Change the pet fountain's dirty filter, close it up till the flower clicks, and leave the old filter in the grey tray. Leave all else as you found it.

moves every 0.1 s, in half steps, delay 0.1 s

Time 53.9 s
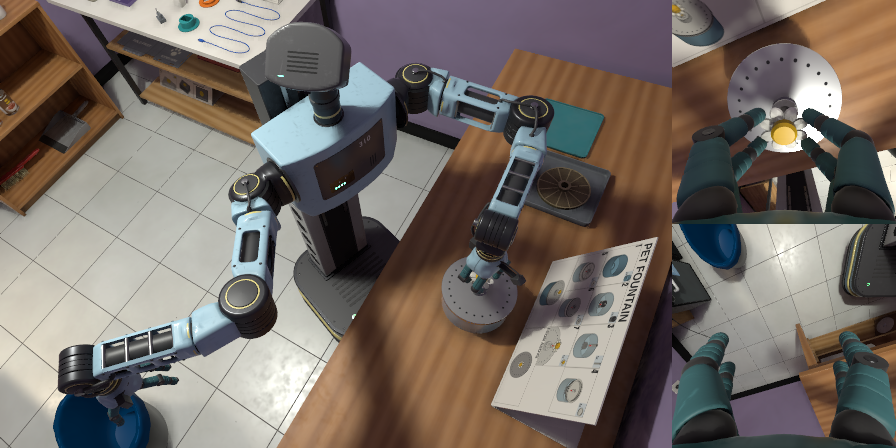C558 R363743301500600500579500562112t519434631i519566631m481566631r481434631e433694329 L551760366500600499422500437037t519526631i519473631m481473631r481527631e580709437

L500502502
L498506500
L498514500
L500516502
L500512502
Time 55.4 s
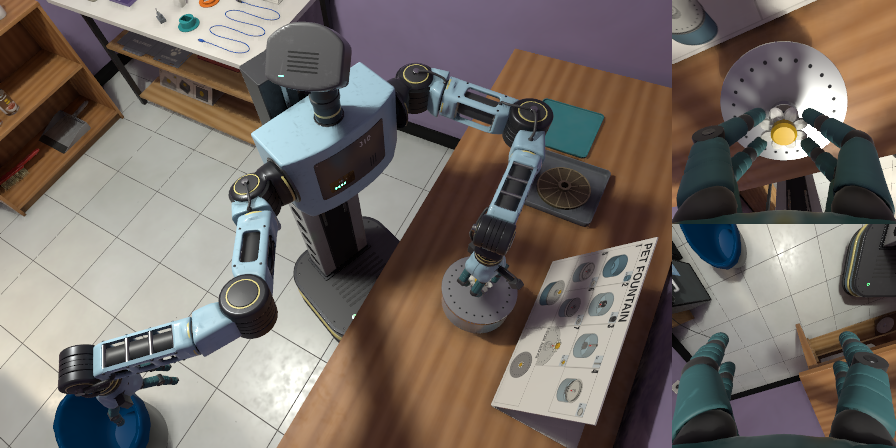C558 R363742301500600500579500562112t519434631i519566631m481566631r481434631e433694329 L551765365500600499422500437037t519526631i519473631m481472631r481527631e580711436

hold
hold
L499498504
L499494504
L499494504
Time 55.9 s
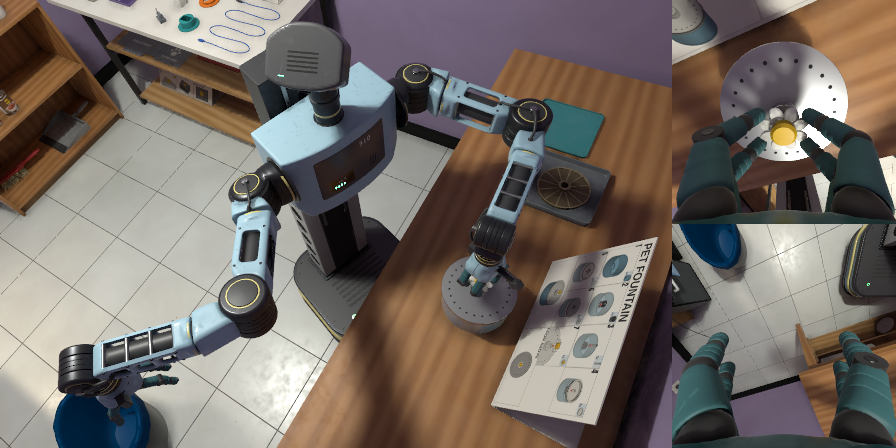C558 R363743301500600500579500562112t519434631i519566631m481566631r481434631e433694329 L551765365500600499422500437037t519526631i519473631m481472631r481527631e580711437

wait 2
L500498502t500496499i500507498m500507498r500493498
L500500502t500499500i500502500m500502500r500498500
Lt500501500i500499500m500499500r500501500
L499494504t500503500i500497500m500497500r500503500
L499482504t500505500i500495500m500495500r500505500
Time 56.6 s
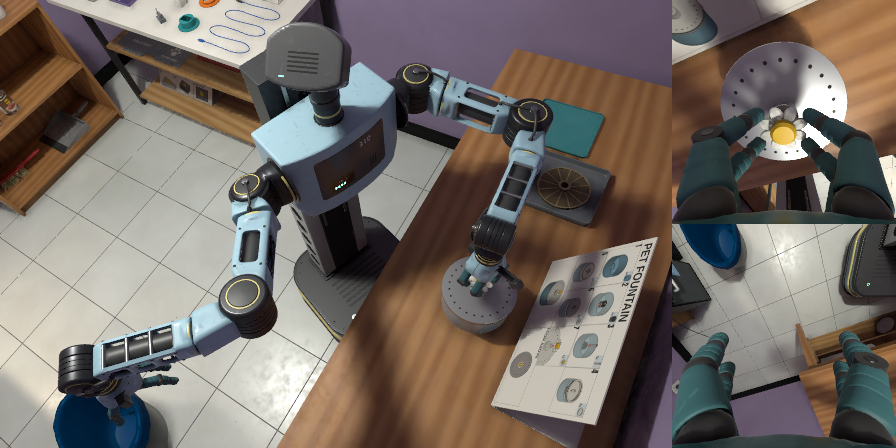C558 R363742301500600500579500562112t519434631i519566631m481566631r481434631e433694329 L551764365500600499422500437040t519527631i519471631m481471631r481528631e580711437

L499464504t500518500i500483500m500483500r500517500
L500432502m500485500
L497406506
L480394521i500496500
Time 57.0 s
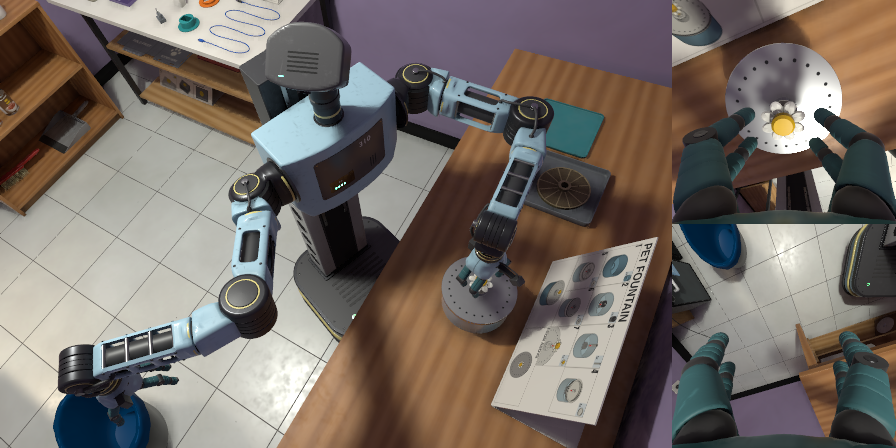C558 R363743301500600500579500562112t519434631i519566631m481566631r481434631e433694329 L550757365500600499422500437070t519544631i519457632m481457631r481542631e580707436

L460400541i500499500
L441416558
L433432567e502460511
L441452558e500456510
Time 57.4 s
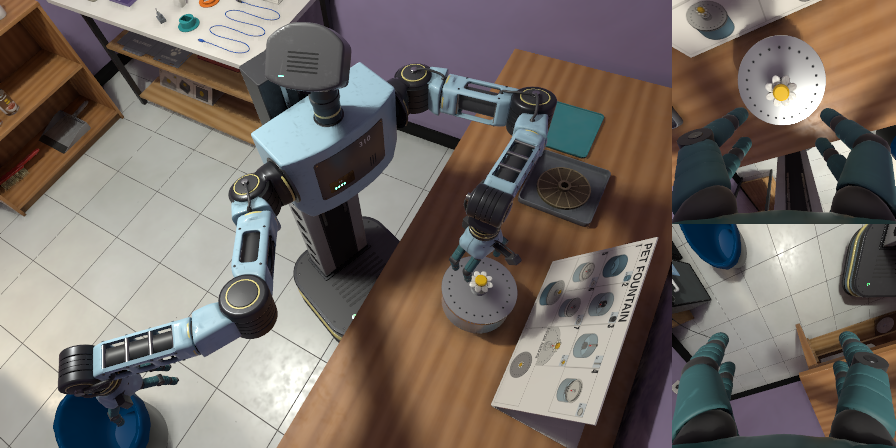C558 R363743301500600500579500562112t519434631i519566631m481566631r481434631e433694329 L543740372500600499422499437075t519546631i519455631m481454631r481545631e581700438

L455468545e499462508
L475484526
hold
hold
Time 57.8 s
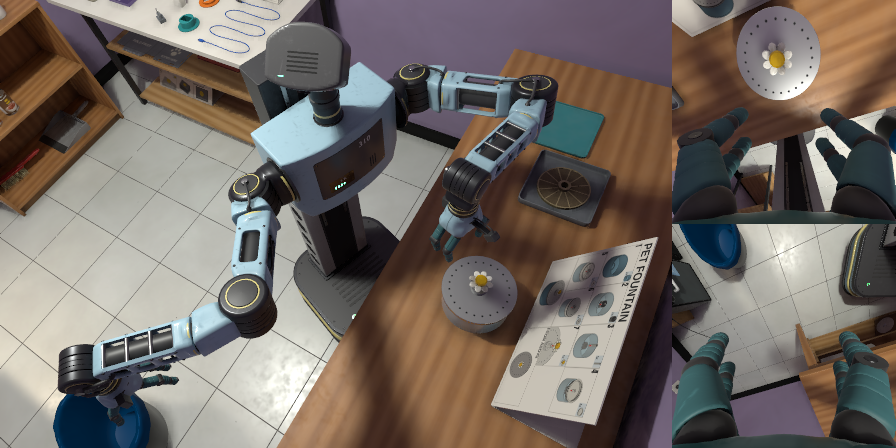C558 R363743301500600500579500562112t519434631i519566631m481566631r481434631e433694329 L536735379501600499422500437075t519546631i519455631m481454631r481545631e581696439

hold
hold
hold
hold
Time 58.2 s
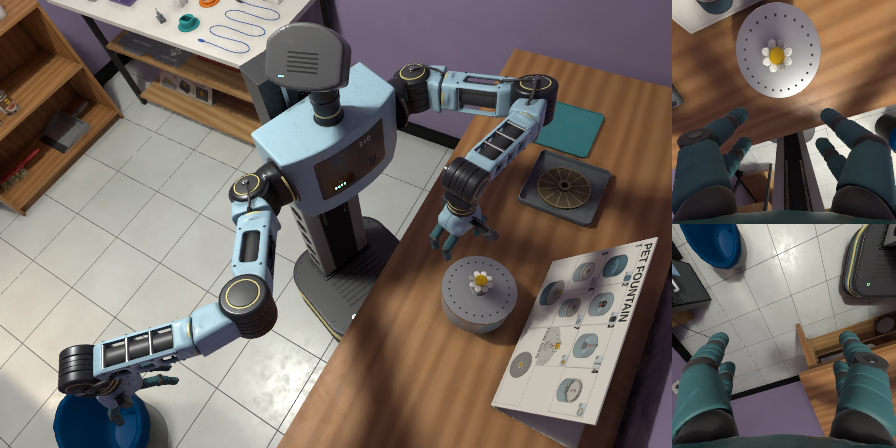C558 R363743301500600500579500562112t519434631i519566631m481566631r481434631e433694329 L536735379500600499422500437075t519546631i519455631m481454631r481545631e581696439

hold
hold
hold
hold
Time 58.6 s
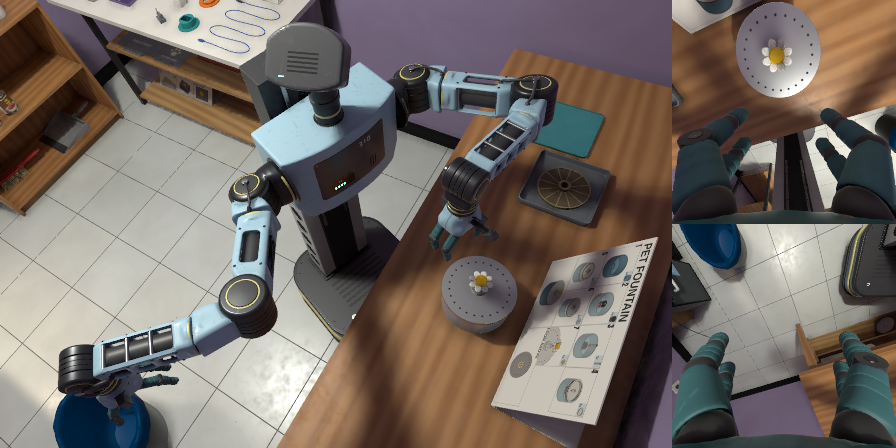C558 R363743301500600500579500562112t519434631i519566631m481566631r481434631e433694329 L536735379500600499422500437075t519546631i519455631m481454631r481545631e581696439

hold
hold
hold
hold
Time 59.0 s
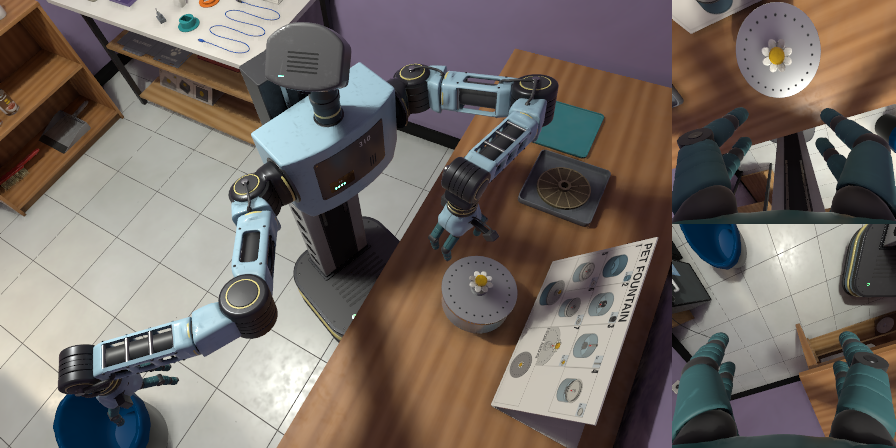C558 R363743301500600500579500562112t519434631i519566631m481566631r481434631e433694329 L536735379500600499422500437075t519546631i519455631m481454631r481545631e581696439

done
